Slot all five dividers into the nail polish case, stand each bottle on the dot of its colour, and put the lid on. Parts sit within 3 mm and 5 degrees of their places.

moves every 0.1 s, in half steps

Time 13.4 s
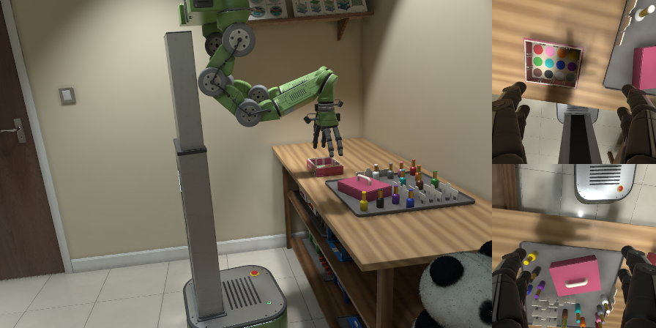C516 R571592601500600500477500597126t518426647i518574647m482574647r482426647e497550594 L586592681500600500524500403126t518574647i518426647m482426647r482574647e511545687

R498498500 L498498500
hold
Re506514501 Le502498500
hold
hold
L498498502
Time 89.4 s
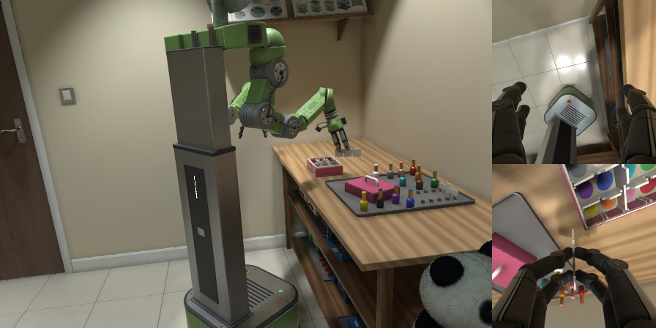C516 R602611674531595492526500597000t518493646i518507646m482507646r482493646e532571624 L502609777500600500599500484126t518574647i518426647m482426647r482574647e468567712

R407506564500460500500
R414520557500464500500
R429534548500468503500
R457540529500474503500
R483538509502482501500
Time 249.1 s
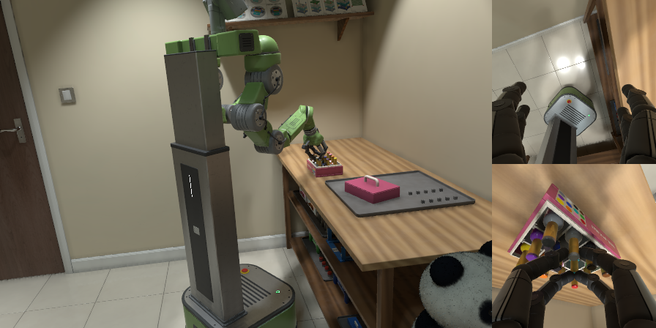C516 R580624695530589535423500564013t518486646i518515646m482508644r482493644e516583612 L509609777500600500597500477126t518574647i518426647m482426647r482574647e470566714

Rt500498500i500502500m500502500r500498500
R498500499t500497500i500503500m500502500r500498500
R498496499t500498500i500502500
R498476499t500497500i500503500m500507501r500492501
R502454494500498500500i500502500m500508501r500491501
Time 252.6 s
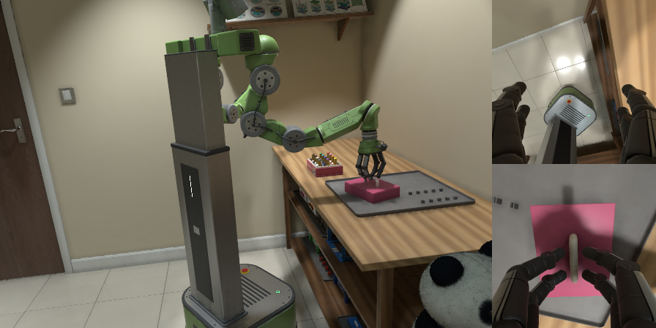C516 R617625608504600492408500460022t518481646i518519646m482519646r482481646e540581611 L509609777500600500597500477126t518574647i518426647m482426647r482574647e470566714

R498506499
hold
hold
R497500501502502501500t500502500i500498500m500498500r500502500
R497502501t500504500i500496500m500495500r500505500
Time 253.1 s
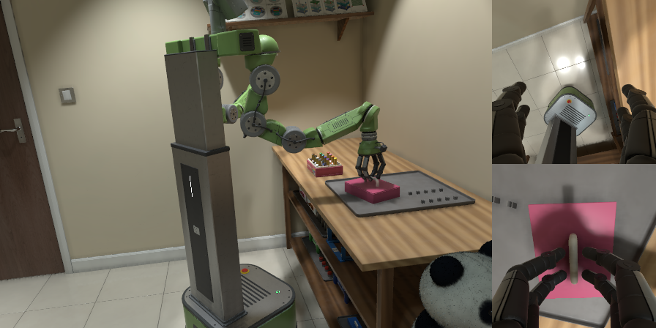C516 R616625608503600492408500461021t518482646i518519646m482518646r482482646e539582611 L509609777500600500597500477126t518574647i518426647m482426647r482574647e470566714

Rt500504500i500496500
R498500499t500504500i500496500m500495500r500505500
R498500499t500504500i500496500m500495500r500505500
Rt500504500i500496500m500495500r500505500
Rt500504500i500496500m500498500r500500501
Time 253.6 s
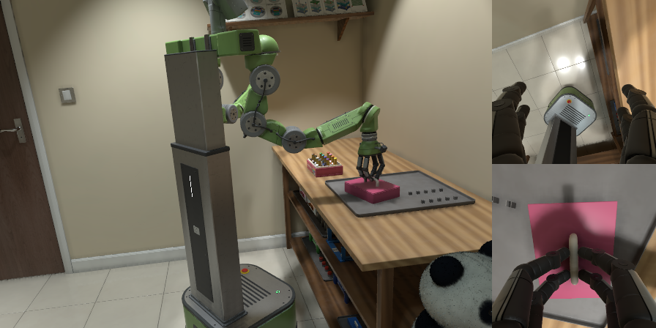C516 R616626608503600493408500461009t518488647i518513646m482513647r482487647e539582611 L509609777500600500597500477126t518574647i518426647m482426647r482574647e470566714

Rt500499500i500495500m500500499r500499500
R498496499t500503498i500495498m500493497r500507497
R498478499t500512495i500484493m500481492r500520491
R498454499t500521490i500474485m500471485r500531483
R498424499t500521490i500473484m500468482r500533481
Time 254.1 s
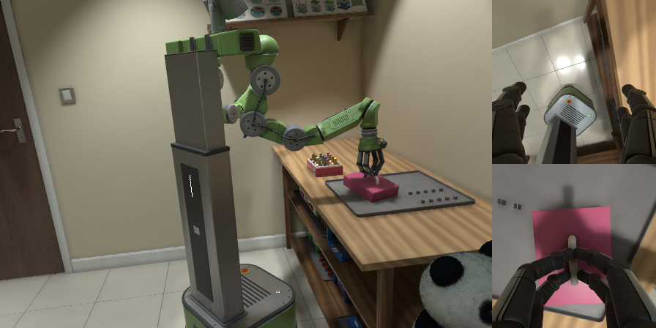C516 R616620608503600492408500461000t518495644i518505644m482511646r482489646e540580611 L509609777500600500597500477126t518574647i518426647m482426647r482574647e470566714

R498404506t500516491i500476485r500532481
R501412534500504500500
R505436568500510500500i500477486
R508464595500512500500
R509484605500512500500
